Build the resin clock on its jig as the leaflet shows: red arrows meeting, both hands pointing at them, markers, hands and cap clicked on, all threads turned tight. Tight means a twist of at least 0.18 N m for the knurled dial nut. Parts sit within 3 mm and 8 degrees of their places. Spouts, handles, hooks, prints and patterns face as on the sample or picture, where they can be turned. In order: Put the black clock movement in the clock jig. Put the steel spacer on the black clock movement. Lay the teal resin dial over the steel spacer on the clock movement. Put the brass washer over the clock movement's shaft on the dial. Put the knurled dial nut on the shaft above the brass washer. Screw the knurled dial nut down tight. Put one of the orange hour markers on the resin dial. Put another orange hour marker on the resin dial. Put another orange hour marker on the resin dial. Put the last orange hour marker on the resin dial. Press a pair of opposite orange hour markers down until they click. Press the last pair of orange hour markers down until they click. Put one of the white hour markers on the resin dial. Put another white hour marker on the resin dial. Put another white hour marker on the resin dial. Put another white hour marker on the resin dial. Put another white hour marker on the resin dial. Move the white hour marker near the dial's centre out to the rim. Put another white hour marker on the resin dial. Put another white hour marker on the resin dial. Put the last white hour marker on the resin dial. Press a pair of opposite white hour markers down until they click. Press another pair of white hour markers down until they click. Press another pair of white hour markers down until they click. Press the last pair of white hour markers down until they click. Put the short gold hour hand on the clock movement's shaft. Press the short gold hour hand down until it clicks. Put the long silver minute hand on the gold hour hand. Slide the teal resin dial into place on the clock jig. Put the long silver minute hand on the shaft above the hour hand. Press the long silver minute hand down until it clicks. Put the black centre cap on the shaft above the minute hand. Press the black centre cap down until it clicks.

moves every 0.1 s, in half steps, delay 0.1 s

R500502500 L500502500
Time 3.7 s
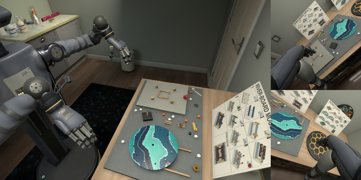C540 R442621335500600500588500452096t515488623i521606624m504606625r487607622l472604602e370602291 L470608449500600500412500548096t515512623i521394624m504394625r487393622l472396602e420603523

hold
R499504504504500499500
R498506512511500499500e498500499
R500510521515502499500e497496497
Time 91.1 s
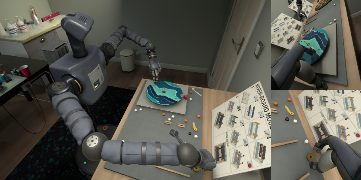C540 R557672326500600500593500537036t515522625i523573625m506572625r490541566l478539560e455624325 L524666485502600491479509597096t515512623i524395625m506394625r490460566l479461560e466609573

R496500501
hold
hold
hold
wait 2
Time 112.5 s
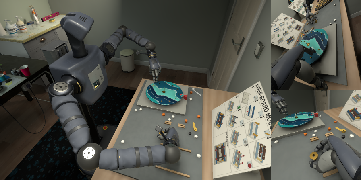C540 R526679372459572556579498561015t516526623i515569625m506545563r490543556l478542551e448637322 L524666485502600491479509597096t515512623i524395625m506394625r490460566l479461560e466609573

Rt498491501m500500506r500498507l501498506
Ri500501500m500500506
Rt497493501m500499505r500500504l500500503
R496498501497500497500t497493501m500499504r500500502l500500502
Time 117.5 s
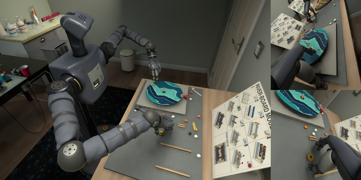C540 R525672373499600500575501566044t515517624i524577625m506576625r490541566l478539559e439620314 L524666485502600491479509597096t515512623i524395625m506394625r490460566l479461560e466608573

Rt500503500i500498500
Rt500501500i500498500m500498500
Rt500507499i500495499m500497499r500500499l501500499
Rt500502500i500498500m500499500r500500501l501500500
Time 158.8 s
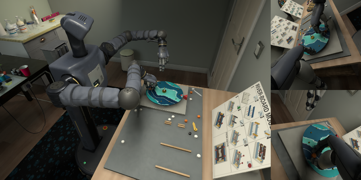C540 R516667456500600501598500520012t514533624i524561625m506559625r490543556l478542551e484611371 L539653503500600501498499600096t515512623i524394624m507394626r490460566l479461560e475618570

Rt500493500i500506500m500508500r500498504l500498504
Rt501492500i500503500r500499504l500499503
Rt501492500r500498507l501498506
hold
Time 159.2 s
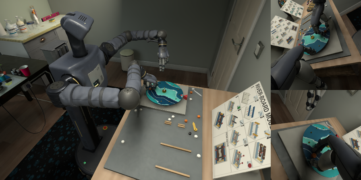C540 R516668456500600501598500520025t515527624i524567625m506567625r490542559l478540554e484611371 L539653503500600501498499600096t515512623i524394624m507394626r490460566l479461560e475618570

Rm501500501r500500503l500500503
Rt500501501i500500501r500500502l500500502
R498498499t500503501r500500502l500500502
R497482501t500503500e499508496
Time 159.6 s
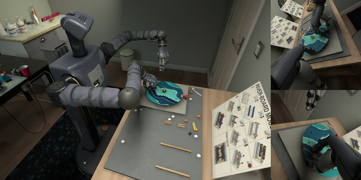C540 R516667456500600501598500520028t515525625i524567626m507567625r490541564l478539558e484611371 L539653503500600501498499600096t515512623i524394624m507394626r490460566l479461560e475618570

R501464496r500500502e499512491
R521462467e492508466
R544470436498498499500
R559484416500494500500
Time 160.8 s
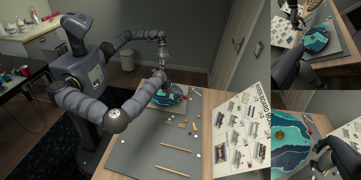C540 R550659411500600500595500532026t515526624i524567626m507567626r490541566l479539559e472614342 L539653503500600501498499600096t515512623i524394624m507394626r490460566l479461560e475617570

R562506413500492500500e496516494
R554532425e499526502
R540558441
R521564467498498499500
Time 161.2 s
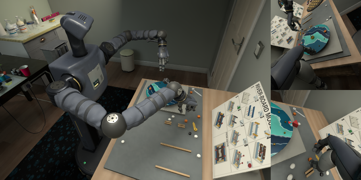C540 R562665394499600500594501535026t515526624i524567626m507567626r490541566l479539559e471618341 L539653503500600501498499600096t515512623i524394624m507394626r490460566l479461560e475617570

R506552489
R497528501
hold
hold
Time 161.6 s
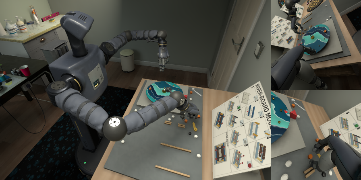C540 R563672393499600499593501536026t515526624i524567626m507567626r490541566l479539559e471622341 L539653503500600501498499600096t515512623i524394624m507394626r490460566l479461560e475617570

R496502501
hold
hold
R497516501
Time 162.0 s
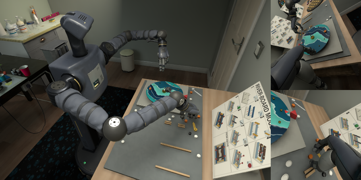C540 R563672393500600499593501536026t515526624i524567626m507567626r490541566l479539559e471622341 L539653503500600501498499600096t515512623i524394624m507394626r490460566l479461560e475617570

R499530502503500499500t500504500i500494500m500495500
R497534501m500494500
R497526501t500504500i500493499m500494499
R496516501t499504500m500496499
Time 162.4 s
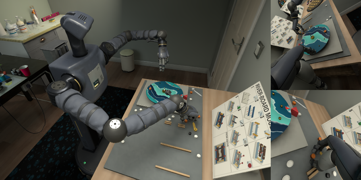C540 R563678393500600500593500536016t516530624i524561626m507562625r490541566l479539559e471625342 L539653503500600501498499600096t515512623i524394624m507394626r490460566l479461560e475618570

Rt499504500i500498500
Rt499500500i500501500m499500500
Rt501507498i500497499m499497499r500500499
Rt501513496i499493498m499493498r500500497l500500497
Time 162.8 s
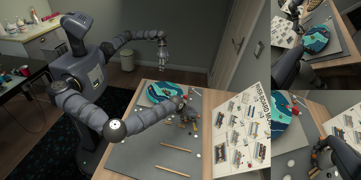C540 R563678393500600500593500536014t515531624i524560625m506560625r490541566l479539559e471626342 L539653503500600501498499600096t515512623i524394624m507394626r490460566l479461560e475617570

R497502501t502518494i499492497m500492497l501500497
R495488503i499493498r500500497
R489470509t501515495r500500497l501501498
R473448525i498493498m500493497l500500498e499470496
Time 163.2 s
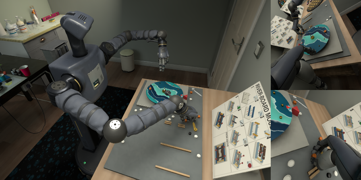C540 R562676394500600500593500536008t516535623i524557625m506558625r491541562l479540556e470624341 L539653503500600501498499600096t515512623i524394624m507394626r490460566l479461560e475618570

R455442542r499500497l500500498
R437452558t501513496r499500497l500500498
R427472569t501512497m499494498l500501498
R424484574t500511497i499494498r500501497l500501498
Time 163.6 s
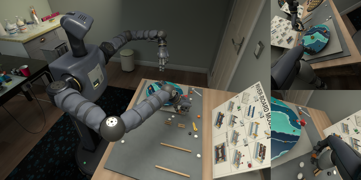C540 R550666405500600500593500536008t515534624i523557625m506558625r490540559l479540553e469618339 L539653504500600501498499600096t515512623i524394624m507394626r490460566l479461560e475618570

R426488575t500510497i499495498m500495498l500501498
R426490573t500507498i499497499m500497499e510492514
R430492568t500505499m500498499r500501499l500501499e513488517
R443494553t500503499i500498499 Le515516492
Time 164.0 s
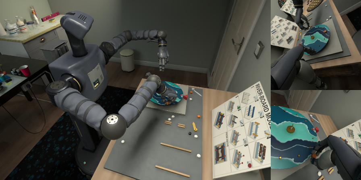C540 R535664420501600500593499536009t515534624i523557625m506558625r490541557l478541551e471616341 L539653503500600501498499600096t515512623i524394624m507394626r490460566l479461560e475618570

R461496536t500502499m500499499r500501501l501500501
R479498519i500499499r500500502l501499502
Rt500504499m500498499r500500503l501499503
Rt500508498i499497500m500496499r500500501l500499501
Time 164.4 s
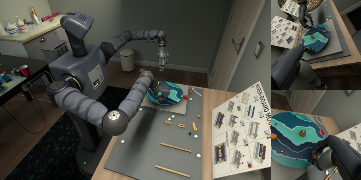C540 R530663425500600500593500536010t515533624i524558625m506558625r490542559l479541553e472615343 L539653503500600501498499600096t515512623i524394624m507394626r490460566l479461560e475617570

Rt501514496i499494499m500494498r500500499
Rt501515495i498492498m500493497r500501498l500501498
R502508501t501513496m500492497r500501498
R504518501t500509498i499494498m500494498r500501498
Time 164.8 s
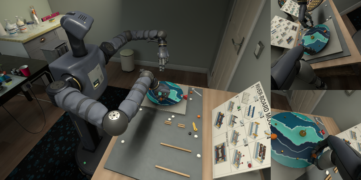C540 R531664425500600500593500536008t515535624i523557625m506558625r490543558l478541552e472615343 L539653503500600501498499600096t515512623i524394624m507394626r490460566l479461560e475617570

R501524503t500507498i500495498m500495498
R497520501t500505499i500497499m500497499
R496512501t500504499r500500501
Rt500503499i499499500m500498499r500499502l500499502
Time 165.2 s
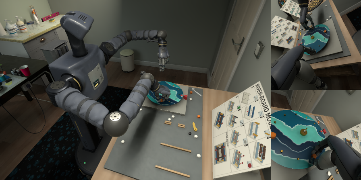C540 R531667425500600500593500536009t515533624i524556625m506558625r490543557l478542552e472617343 L539653503500600501498499600096t515512623i524394624m507394626r490460566l479461560e475617570

Rt500502499i499499500m500499499r500499503
Rr500499503l501499503
Rt500502500i500499500l500500502
Rt500501500i500499500m500499500r500500499l500500499
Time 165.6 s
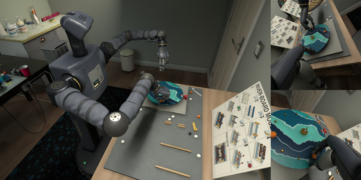C540 R531667425500600500593500536010t515532624i524557626m506558625r490542560l479540555e472617343 L539653504500600501498499600096t515512623i524394624m507394626r490460566l479461560e475617570

Rt500499500i500501500m500501500
Rt500498500i500502500m500502500
Rt500497500i500504500m500504500
Rt500496500i500505500m500505500
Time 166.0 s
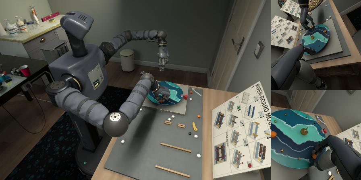C540 R531667425500600500593500536013t515531624i524558626m506559625r490542559l478540553e472617343 L539653503500600501498499600096t515512623i524394624m507394626r490460566l479461560e475617570

Rt500496500i500509500m500507500r500500502l500500502
Ri500507500r500499505l500500503
Rl500500503
Ri500501500r500499505l500500503
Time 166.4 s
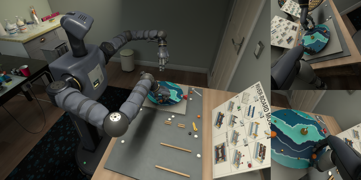C540 R531667425500600500593500536025t515526624i524567626m506567625r490541563l478540556e472617343 L539653503500600501498499600096t515512623i524394624m507394626r490460566l479461560e475617570

Rr500500502
Rr500500502l501499503
R498498499
R503486499
R513472494
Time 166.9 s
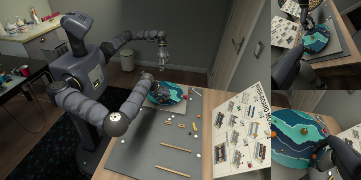C540 R531667425500600500593500536026t514526624i524567626m506567625r490541566l479539559e472617343 L539653503500600501498499600096t515512623i524394624m507394626r490460566l479461560e475617570

R542474482500504500500
R572486466500508500500
R589496457500508500500
R595500453500508500500
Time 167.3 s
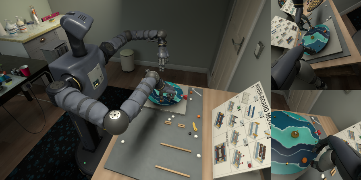C540 R542662420500600500595500533026t514526624i524567626m506567625r490541566l479539559e474616345 L539653504500600501498499600096t515512623i524394624m507394626r490460566l479461560e475617570

R594500455499510497500
R594500455499510497500e524500543
R592504456501510498500
R592508456501510498500
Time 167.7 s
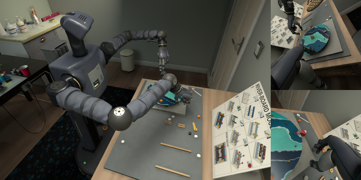C540 R563662410499600500596501526026t514526624i524567626m506567625r490541566l479539559e478616353 L539653503500600501498499600096t515512623i524394624m507394626r490460566l479461560e475617570

R587526459501508498500
R577538464499508497500
R550544476
R523538486
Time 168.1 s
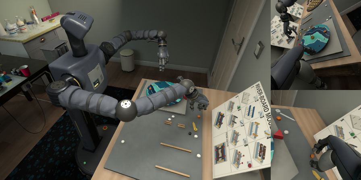C540 R582668402500600500598500520026t514526624i524567626m506567625r490541566l479539559e483620366 L539653503500600501498499600096t515512623i524394624m507394626r490460566l479461560e475617570

R504524495
R496508499
hold
hold
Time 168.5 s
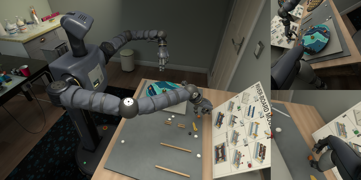C540 R584672400500600500598500520026t514526624i524567626m506567625r490541566l479539559e483622368 L539653503500600501498499600096t515512623i524394624m507394626r490460566l479461560e475617570

R491516501
R490530499499502502500t501505500i500495500m500497500
R492534499t501506500i500494500m500496500
R494526500i500494500
